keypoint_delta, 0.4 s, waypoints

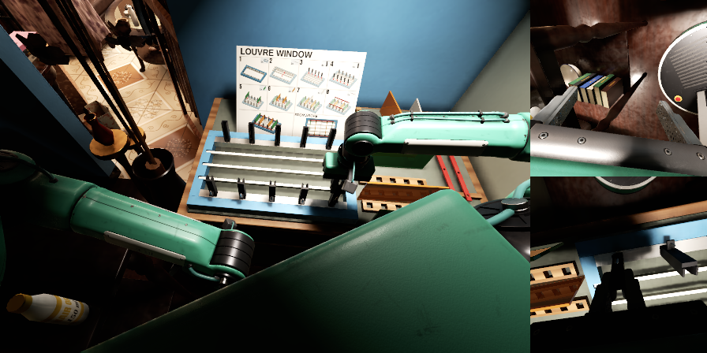R 198 580 356, 0 100 -1, -100 0 10, 17. L -159 622 125, -48 87 -3, 82 44 -36, 110. Base. Head -24 56. Camera 712, 0 83 56, 100 0 0

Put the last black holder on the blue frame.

R500511499482500503516500500 L500500500 B500500500 E500500
